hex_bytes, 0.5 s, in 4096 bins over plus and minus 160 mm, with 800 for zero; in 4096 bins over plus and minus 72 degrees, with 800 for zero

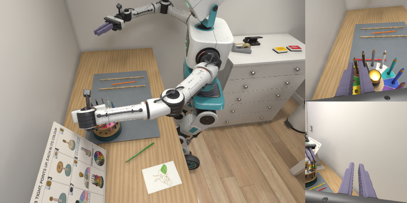R -315 459 1016, -59 10 -80, -81 -1 59, 13. L -275 627 567, -25 62 75, 95 -1 32, 14. Base. Camera 1640, 1 71 70, 100 -2 0

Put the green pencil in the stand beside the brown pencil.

800800800800800800E6B80A8047A7800800800E4E800800800
